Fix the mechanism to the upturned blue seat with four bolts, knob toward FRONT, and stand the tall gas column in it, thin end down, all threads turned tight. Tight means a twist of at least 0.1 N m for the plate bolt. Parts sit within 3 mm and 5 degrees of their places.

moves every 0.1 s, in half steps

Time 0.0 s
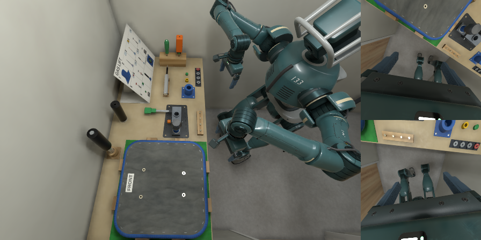C563 R564675397499600500470500595110e554631472 L548664304501600500470500595110e616621278

hold
R500494500 L500494500
R500482500e500482500 L500482500e500482500
R500466500e500464500 L500464500e500464500
R500452500e500454500 L500452500e500454500
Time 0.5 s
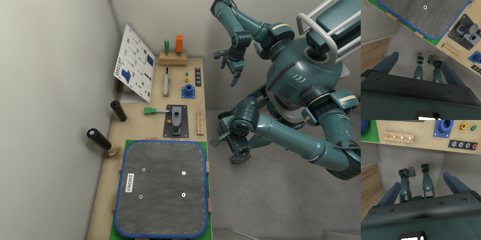C563 R564670397499600500470500595110e555627472 L548659304501600500470500595110e616617278

R500448500e500454500 L500448500e499454502
R500450500e501454498 L500450500e499454502
R500456500e500456500 L500456500e500456500
R500460500e500458500 L500460500e500458500
R500470500e499462502 L500470500e501462498
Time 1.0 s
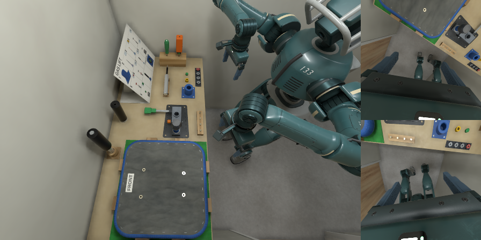C563 R564658397499600500470500595110e555615472 L547647304501600500470500595110e616605278

R500484500e499476502 L500484500e501476498
hold
hold
hold
hold
